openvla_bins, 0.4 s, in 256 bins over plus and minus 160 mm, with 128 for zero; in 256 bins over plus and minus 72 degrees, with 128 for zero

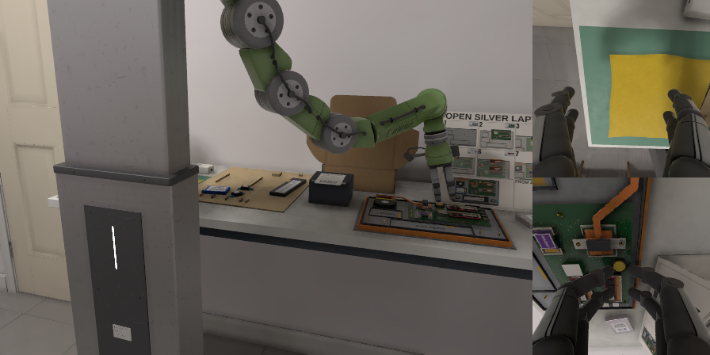R 501 47 1223, 22 96 19, 30 -25 92, 19, tips 19 -17 146, 18 17 146, -18 17 147, -18 -17 147. L -477 -123 1516, -1 96 27, 96 8 -28, 126, tips 18 74 147, 18 -74 147, -18 -74 147, -18 74 147. Base. Camera 1220, 1 -96 -26

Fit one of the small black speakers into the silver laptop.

77 99 153 128 114 125 39 128 128 128 128 128 128 128 128 128 128 128 128 128 128 128 128 128 128 255 128 128 128 128 128 128 128 128 128 128 128 128 128 128 128
